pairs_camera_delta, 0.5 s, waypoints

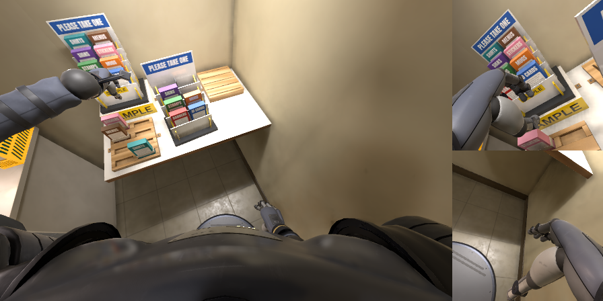R 141 291 624, -11 54 83, -9 -84 54, 96, tips 15 -12 123, 21 106 124, 4 106 125, -13 107 122, -28 104 102. L -428 -233 591, -15 19 97, 39 91 -12, 33, tips 15 -23 124, 24 -70 125, 6 -71 125, -10 -40 66, -21 -39 59. Base. Camera 1436, 0 -50 -87

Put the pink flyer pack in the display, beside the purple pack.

R: position x=+0 y=+0 z=+0 index index_x=+0 index_y=+0 index_z=+0 ring ring_x=+0 ring_y=+0 ring_z=+0 | L: position x=-105 y=+66 z=+88 rotation rx=+1.1 ry=+0.5 rz=+2.1 grip=+8 thumb thumb_x=+0 thumb_y=+4 thumb_z=+0 index index_x=+0 index_y=-4 index_z=+0 middle middle_x=+0 middle_y=-4 middle_z=+0 ring ring_x=+0 ring_y=+0 ring_z=-1 little little_x=+0 little_y=+0 little_z=+0 | base forward=+0 left=+0 turn_left=+0.0
